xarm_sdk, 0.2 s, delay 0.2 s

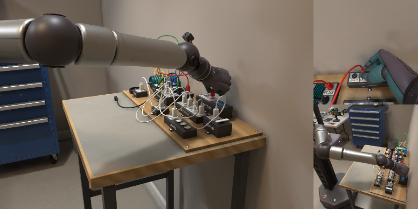R 795 -57 901, 24 61 -76, 95 -31 6, 1, tips 16 36 125, 16 58 126, 7 45 62, -10 43 56, -22 42 51. Base. Camera 265 -842 1190, 36 87 -34, 92 -39 -2
arm.set_servo_cartesian([795.4, -57.3, 901.2, 175.8, -40.7, 74.5])
arm.set_gripper_position(5)
arm.move_thumb(16.1, 35.8, 124.6)
arm.move_index(15.7, 57.6, 126.3)
arm.move_middle(6.8, 45.2, 62.3)
arm.move_ring(-9.8, 42.8, 55.6)
arm.move_little(-21.9, 41.7, 50.7)
base.move(0.0, 0.0, 0.0)

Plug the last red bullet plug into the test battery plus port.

arm.set_servo_cartesian([793.0, -59.3, 896.3, 173.8, -40.7, 75.8])
arm.set_gripper_position(0)
arm.move_thumb(17.8, 51.0, 119.6)
arm.move_index(18.7, 43.6, 121.3)
arm.move_middle(6.8, 45.2, 62.6)
arm.move_ring(-10.0, 42.8, 55.6)
arm.move_little(-21.4, 41.9, 51.4)
base.move(-0.1, 0.0, 0.0)
